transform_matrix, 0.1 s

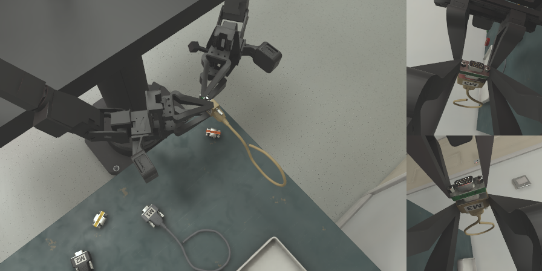R 456 -33 936, 53 85 0, 6 -3 100, 33. L 433 -14 938, 53 -85 -1, -3 -1 -100, 30. Camera 654 -240 1501, -27 28 -92, 65 76 4
right matrix: -0.844 0.058 0.534 0.456 0.533 -0.032 0.846 -0.033 0.066 0.998 -0.004 0.936; gripper: 0.033
left matrix: -0.848 -0.028 0.529 0.433 -0.529 -0.006 -0.849 -0.014 0.027 -1.000 -0.010 0.938; gripper: 0.030

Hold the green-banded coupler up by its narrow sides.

right matrix: -0.869 0.014 0.495 0.456 0.495 -0.020 0.869 -0.033 0.022 1.000 0.010 0.940; gripper: 0.029
left matrix: -0.850 -0.022 0.527 0.433 -0.527 -0.013 -0.850 -0.015 0.026 -1.000 0.000 0.940; gripper: 0.026
